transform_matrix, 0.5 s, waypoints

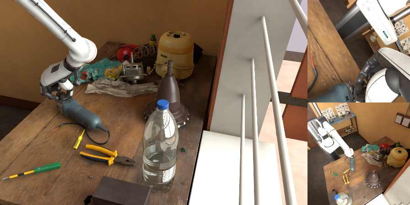R 485 56 828, 3 29 -96, -99 12 1, 0, tips 24 53 154, 26 79 157, 9 63 94, -14 60 83, -31 58 76. Base. Camera 711 -999 1511, 14 81 -56, 99 -15 3
matrix: -0.120 -0.992 0.032 0.485 -0.948 0.124 0.293 0.056 -0.295 0.005 -0.956 0.828; gripper: 0.000; thumb: 0.024 0.053 0.154; index: 0.026 0.079 0.157; middle: 0.009 0.063 0.094; ring: -0.014 0.060 0.083; little: -0.031 0.058 0.076
base: 0.000 0.000 0.000

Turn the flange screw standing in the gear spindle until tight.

matrix: 0.345 -0.931 -0.118 0.484 -0.892 -0.364 0.268 0.056 -0.292 0.013 -0.956 0.826; index: 0.025 0.081 0.157; middle: 0.009 0.063 0.102; ring: -0.014 0.057 0.090; little: -0.031 0.057 0.079
